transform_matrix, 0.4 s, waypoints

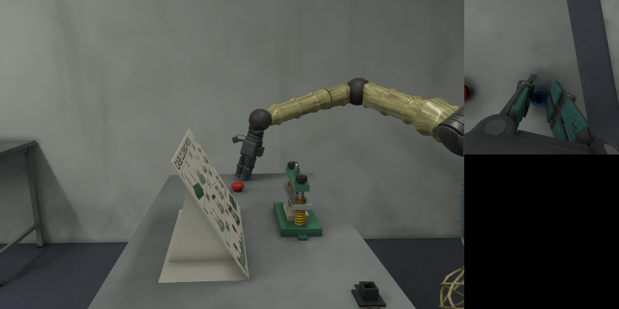R 693 -642 29, 25 -17 -95, -57 -82 0, 27. Camera 946 785 439, -14 -96 -22, -99 15 -2
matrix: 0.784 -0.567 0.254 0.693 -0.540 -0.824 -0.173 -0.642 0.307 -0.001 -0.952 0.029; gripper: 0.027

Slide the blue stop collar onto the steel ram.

matrix: 0.789 -0.559 0.256 0.691 -0.530 -0.829 -0.178 -0.638 0.311 0.005 -0.950 0.054; gripper: 0.011
